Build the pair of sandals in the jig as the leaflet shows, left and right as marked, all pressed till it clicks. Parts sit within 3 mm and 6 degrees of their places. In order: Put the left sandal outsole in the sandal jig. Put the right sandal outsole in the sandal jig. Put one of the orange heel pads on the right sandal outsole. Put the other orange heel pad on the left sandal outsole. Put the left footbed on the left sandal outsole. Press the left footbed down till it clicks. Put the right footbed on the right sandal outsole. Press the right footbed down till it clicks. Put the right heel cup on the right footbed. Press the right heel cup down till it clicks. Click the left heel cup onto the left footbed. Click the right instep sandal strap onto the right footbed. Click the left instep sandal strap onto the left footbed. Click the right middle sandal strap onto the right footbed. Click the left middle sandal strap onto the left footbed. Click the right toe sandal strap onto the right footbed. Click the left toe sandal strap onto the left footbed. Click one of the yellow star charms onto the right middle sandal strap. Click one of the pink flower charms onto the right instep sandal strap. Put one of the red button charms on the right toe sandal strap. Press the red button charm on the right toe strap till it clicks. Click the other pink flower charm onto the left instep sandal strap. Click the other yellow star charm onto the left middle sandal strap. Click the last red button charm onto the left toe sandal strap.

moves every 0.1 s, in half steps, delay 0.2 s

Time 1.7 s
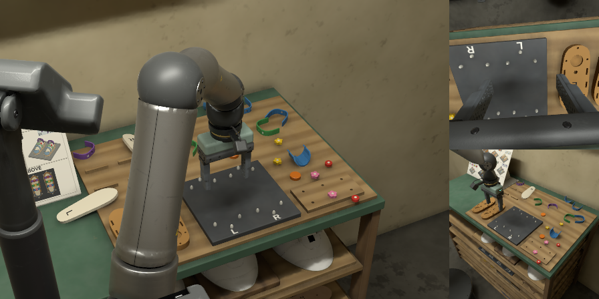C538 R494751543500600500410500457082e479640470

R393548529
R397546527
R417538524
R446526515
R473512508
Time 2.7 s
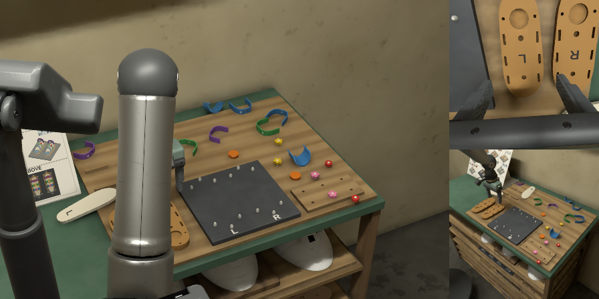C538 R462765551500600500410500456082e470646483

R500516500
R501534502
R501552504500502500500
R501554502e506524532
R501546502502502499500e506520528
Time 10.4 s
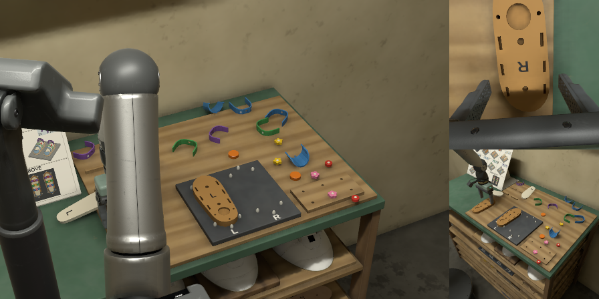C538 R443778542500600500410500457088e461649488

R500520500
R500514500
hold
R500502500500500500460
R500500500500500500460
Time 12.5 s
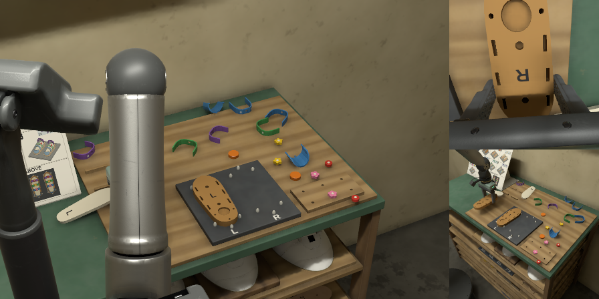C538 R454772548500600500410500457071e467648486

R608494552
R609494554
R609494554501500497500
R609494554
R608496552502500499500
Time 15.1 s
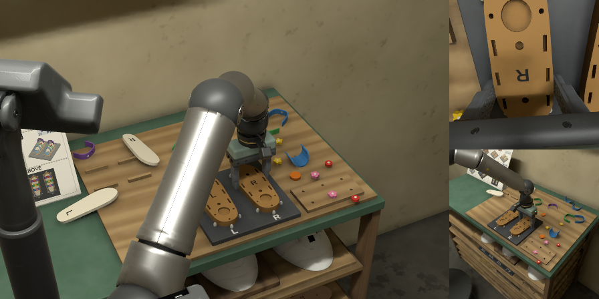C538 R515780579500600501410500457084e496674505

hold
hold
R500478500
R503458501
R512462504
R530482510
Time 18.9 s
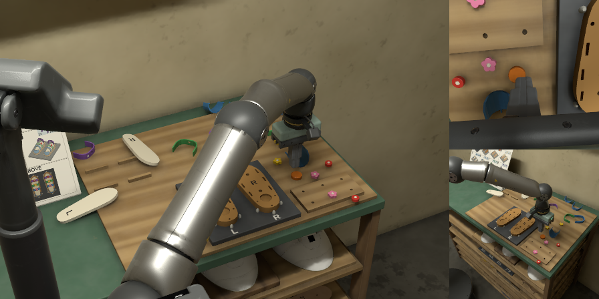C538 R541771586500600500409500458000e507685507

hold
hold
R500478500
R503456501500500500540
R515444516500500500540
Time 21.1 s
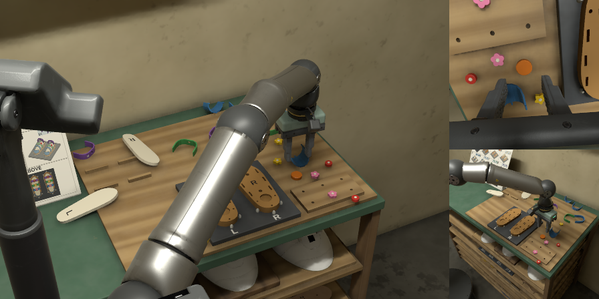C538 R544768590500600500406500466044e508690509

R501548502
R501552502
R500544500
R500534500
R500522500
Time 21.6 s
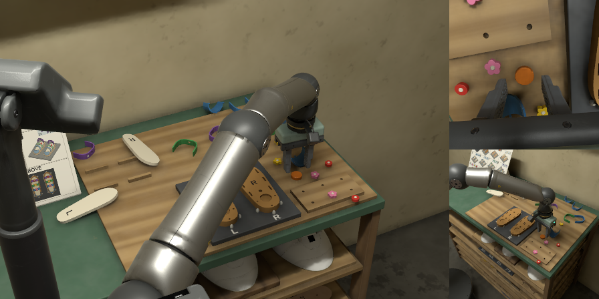C538 R544780590500600500406500466044e509695511

R500514500
R500506500
R500502500503500501460
R500500500503500501460
R500498500500500500462
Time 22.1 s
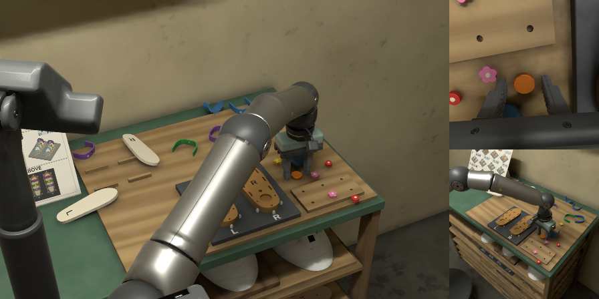C538 R544783590500600501406500466038e509696511

hold
hold
R502500499
hold
hold
hold
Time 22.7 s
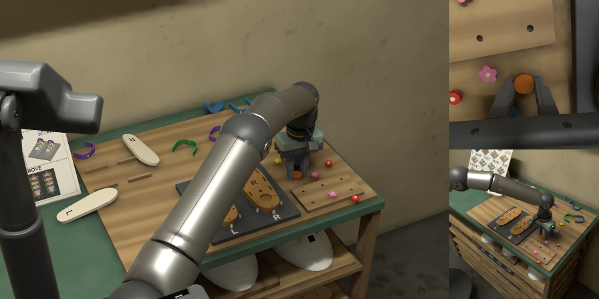C538 R544783590500600501406500466025e509696511

R500478500
R497458499
R488462485
R475478469500498500500
R453478439498494501500
R434474414497490499500
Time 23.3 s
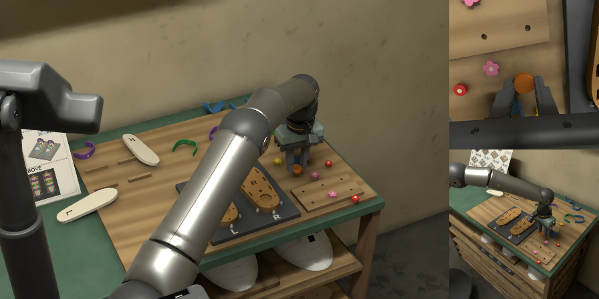C538 R542776588500600501406500466025e508687507

R426472404497490499500
R429480410497492499500
R449502434498494501500
R470520460496496501500
R487520484
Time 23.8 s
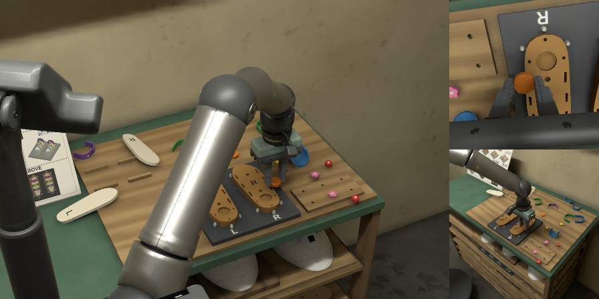C538 R526771565501600501409501459025e499662493

R497506497500498500500
hold
hold
hold
hold
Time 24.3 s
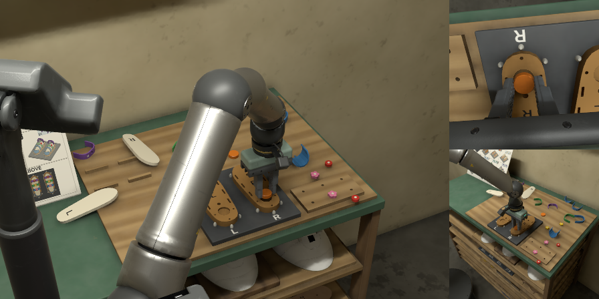C538 R523774562501600499410500457025e499662493

R500506500501500502500
R500512500
R500512500501500502500
R498510501
R500506500
R500504500
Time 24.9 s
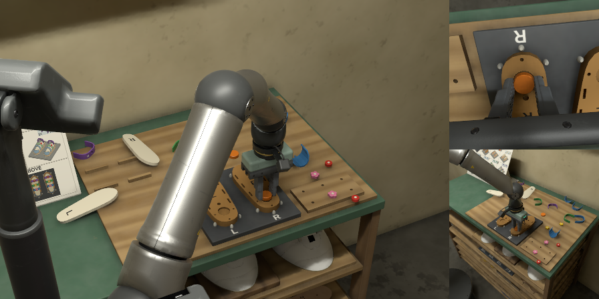C538 R523776562499600500410499457025e500663493

hold
hold
R500500500500500500515
hold
hold
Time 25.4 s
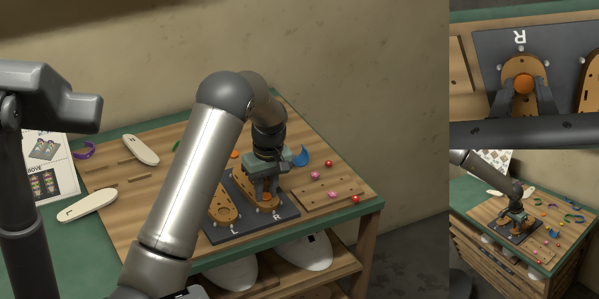C538 R523776562499600500410499457039e500663494

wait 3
R500482500
R500462500
R500434500
R498416501
R498426501
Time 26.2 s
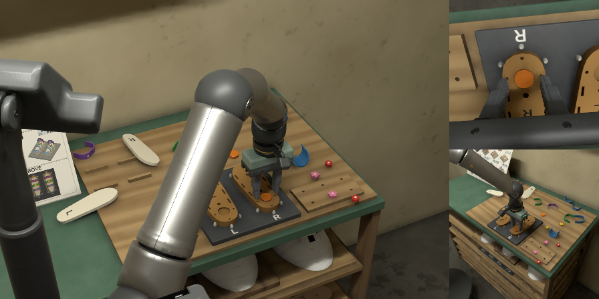C538 R523771562499600500410499457040e499659491

R500452500
R502478499
hold
R500500500
hold
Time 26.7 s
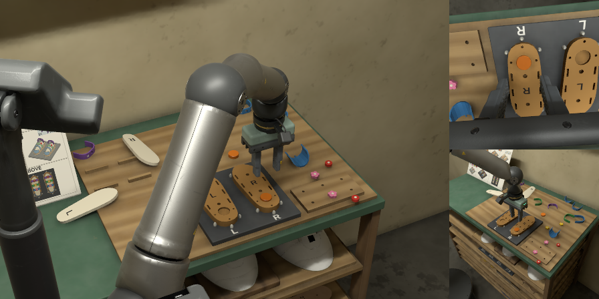C538 R523757562499600500410499457040e496655487

hold
B500494500
B500485500
B500474500
B500463500
B500454500
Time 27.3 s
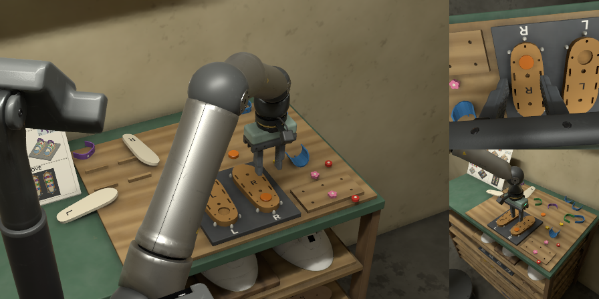C538 R527757563499600500410500457040e502655489

B500447500
B500441501
B500437501
B501434500
B501434500
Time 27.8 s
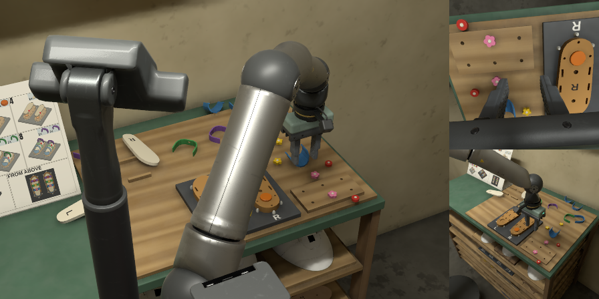C538 R552757575499600500410499457040e529655502

B499435500
B499438500
B501443500
B501449501
B500457501
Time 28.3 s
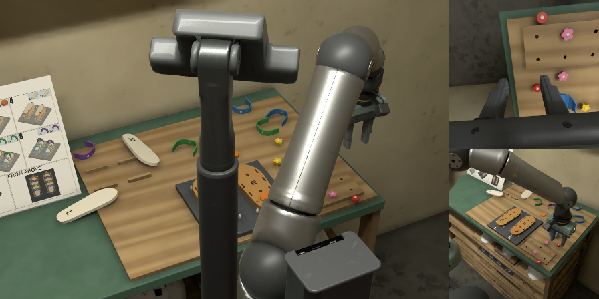C538 R587757592499600500410499457040e560655517

B500466500
B500477500
B500487500
hold
hold
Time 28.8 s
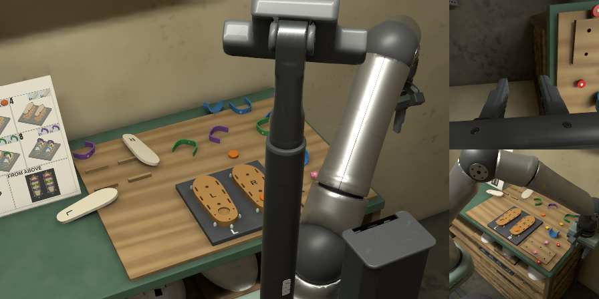C538 R601757599499600500410499457040e575655524

hold
hold
hold
R484502502
R464504506
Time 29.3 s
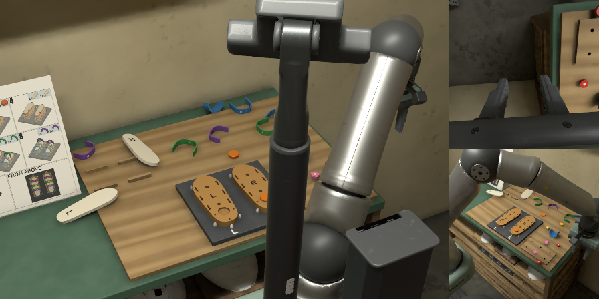C538 R602757599499600500410499457040e575655524

R432508512
R407510515
R389514517
R382514518500500500504
R382514518
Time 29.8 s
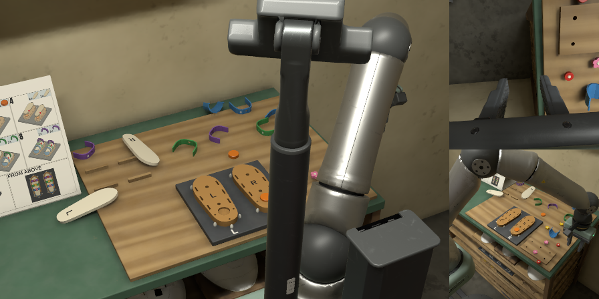C538 R585759602499600500410500457040e567654526

R382514516
R382514518
R381514518500502500500
R381514518
R382514518
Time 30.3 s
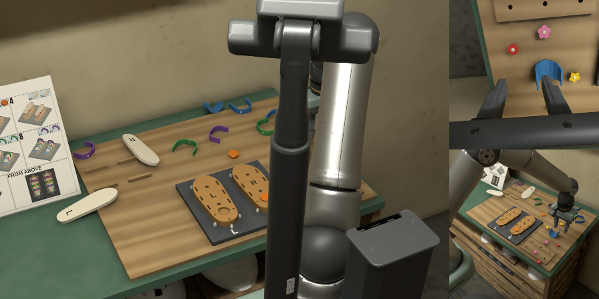C538 R552763606500600500410500457044e553654531

R382514518
R382514518
R387512518
R397512516
R423510513500500500500
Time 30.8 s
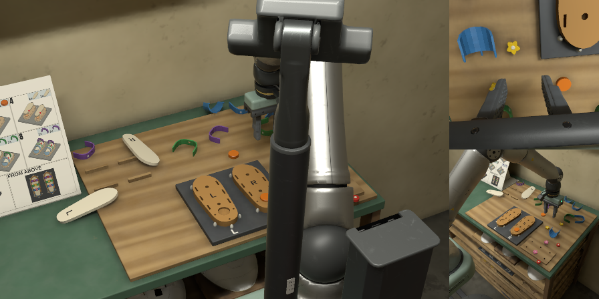C538 R519766610500600500409500458044e538660537

R453506507
R480502504
R494500500
hold
hold
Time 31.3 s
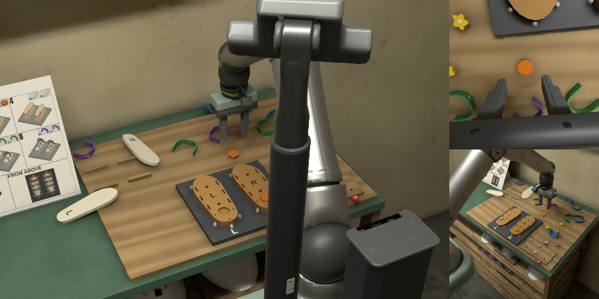C538 R505768612500600500409500458044e531663539

R500516500
R500532500
R501546497
R501552497
R499546498
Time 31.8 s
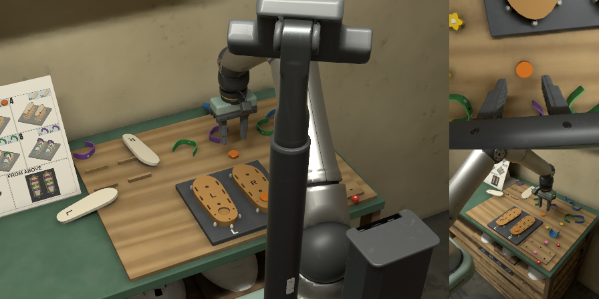C538 R505774612500600500409500458044e531666541

R498534501
R500522500
R500514500
hold
R500502500502500499460
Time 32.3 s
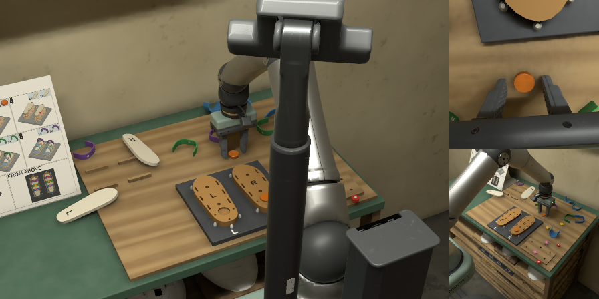C538 R505783612500600500409500458044e530670544

R500500500502500499460
R500500500500500500471
hold
hold
hold
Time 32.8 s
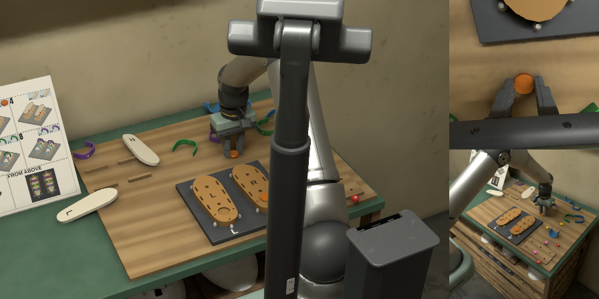C538 R505783612500600500409500458025e530669544

R500474500
R501450497e512476482
R499444487
R496456474
R492470445
R490484418
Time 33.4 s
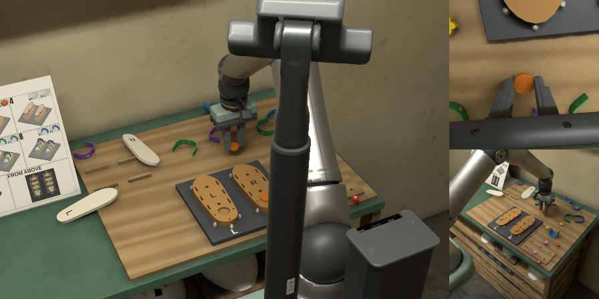C538 R504773609500600501409500458025e532663539

R489488399
R488488391497500499500
R486488387
R486490387
R486492387
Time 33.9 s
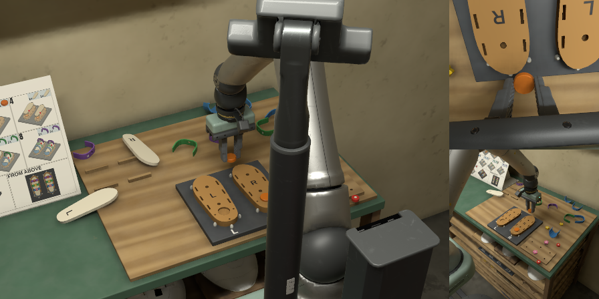C538 R502769585500600500409501458025e531649523

R487496389497498499500
R489510399
R491526416
R495528442
R497522469
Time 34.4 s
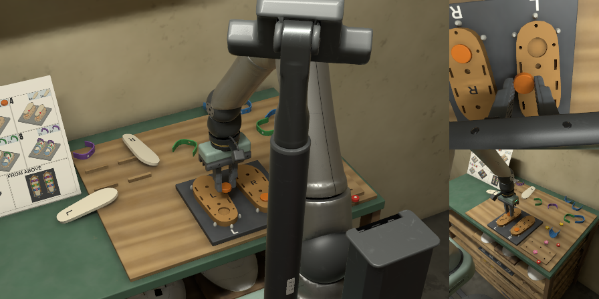C538 R499770556501600500410501457025e530641508

hold
R499504498
hold
hold
R499506503
R500512504503500501500
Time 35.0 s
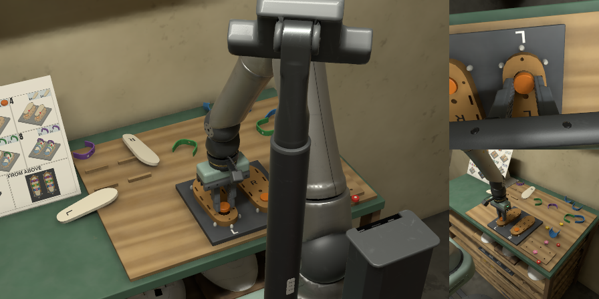C538 R499774550501600499410501457025e529641508

R499514503
R500512500
hold
hold
hold
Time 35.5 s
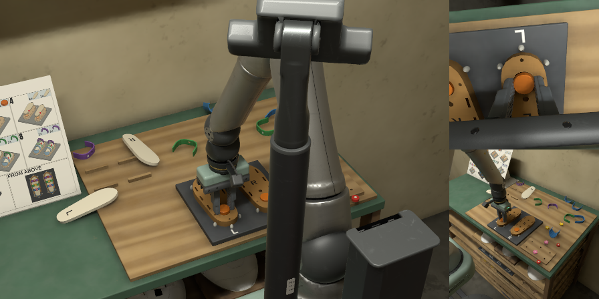C538 R498776550500600500410501457025e528642510

R500500500500500500515
hold
hold
hold
hold
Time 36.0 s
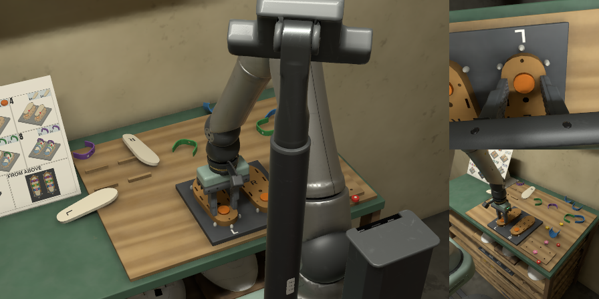C538 R498776550500600500410501457040e528642510

hold
R500478500
R498458501500502500500
R486466501501508502500
R465486505501516502500
R433494511503532501500
R407494515504546500525
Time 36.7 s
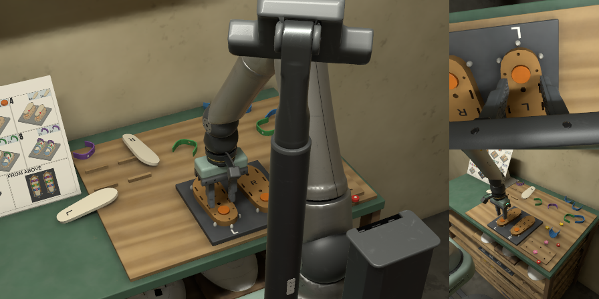C538 R493770551500600501406500466040e528640506

R388494516506554500500
R382494518506558500500
R378492517506560500500
R378492517506562500500
R378494517508562499500
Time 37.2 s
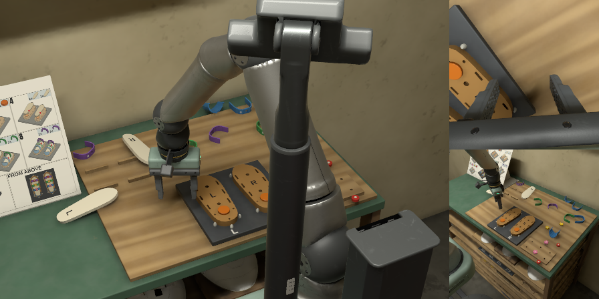C538 R465768555502600506401501513065e510646507

R378494517507560497500e418546504
R379494519506560498500e418554504
R381494518506560498500e415564501
R384494517505558496500e417574502
R392494516505552496500
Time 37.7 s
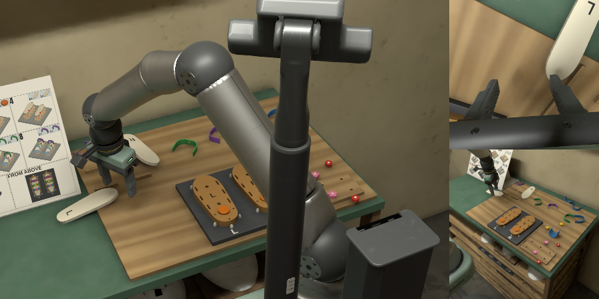C538 R428766559510599508428501569065e487660507

R421496513506538498500
R451496506504524499500
R478496504502512499500
R493500503501504502500
hold
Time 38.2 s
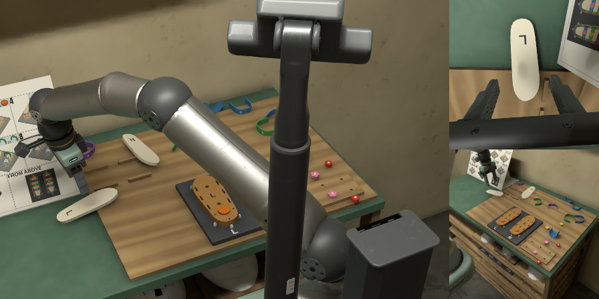C538 R413765561515599508449501586065e473675507

hold
R501510502
R503522501
R507540502498500501500
R510554503
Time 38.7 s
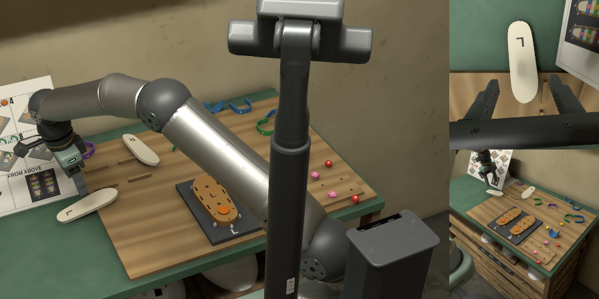C538 R413767561514599508449500586065e473675508

R508552503498500501500
R505542502
R505534502
R505528502
R504520500
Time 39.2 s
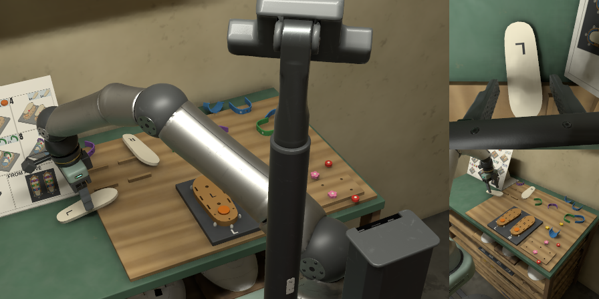C538 R415780562513599506449501586065e471680510

R503512501
R500506500
R500502500500498500460
R500500500500498500460
R500500500500500500460
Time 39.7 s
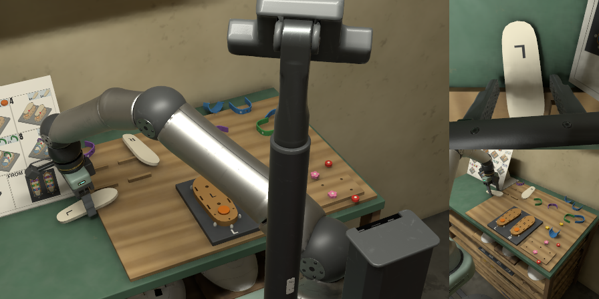C538 R416783562513599506449501586048e471681511

R500500500500500500490
R500500500500500500490
R500500500500500500490
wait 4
R500476500
R502458499
R517464500498490501500
R539482500498478501500
